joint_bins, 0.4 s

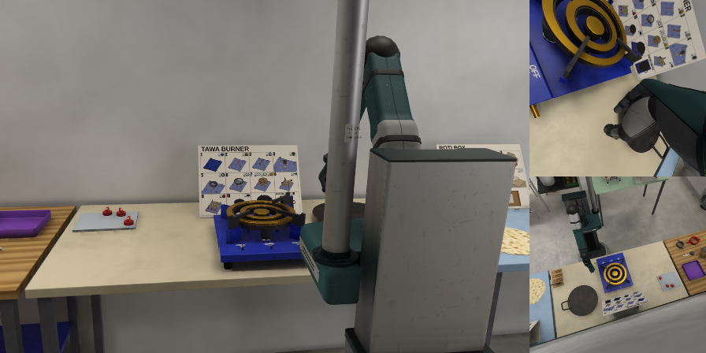R joints 2 31 106 23 -31, 582 -22 998, -22 -30 -93, 86 38 -33, 17, tips 15 25 124, 15 69 126, 6 43 74. Torso joints 708. Base. Camera -855 432 1464, 96 -14 -26, -14 -99 3

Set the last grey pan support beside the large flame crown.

163 138 110 139 116 43 128 128 128 128 128 128 128 128 128 128 128 128 128
